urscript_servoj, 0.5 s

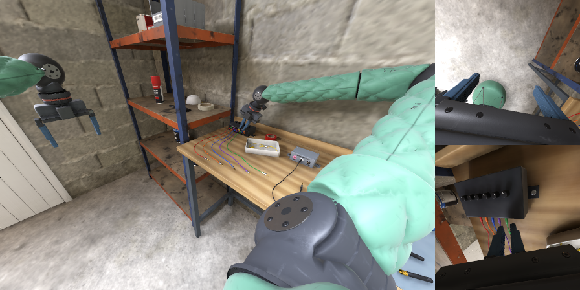R joints 44 120 -53 113 109 -53 88, 496 -777 61, 41 0 -91, -91 0 -41, 13. L joints 106 14 -89 83 105 -97 70, 793 -119 159, 0 0 -100, 0 -100 0, 110. Torso joints 457. Camera 116 -76 392, 55 -67 -50, -77 -63 0
servoj([0.7709, 2.0997, -0.9192, 1.9785, 1.9018, -0.9332, 1.5320]) # right
rq_move(226) # right
servoj([1.8496, 0.2475, -1.5504, 1.4519, 1.8267, -1.6849, 1.2222]) # left
rq_move(0) # left
set_torso([0.457])

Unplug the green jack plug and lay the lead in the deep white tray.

servoj([0.7376, 2.1051, -0.9197, 1.9960, 1.8363, -0.8784, 1.6686]) # right
servoj([1.8502, 0.2482, -1.5502, 1.4534, 1.8267, -1.6850, 1.2235]) # left
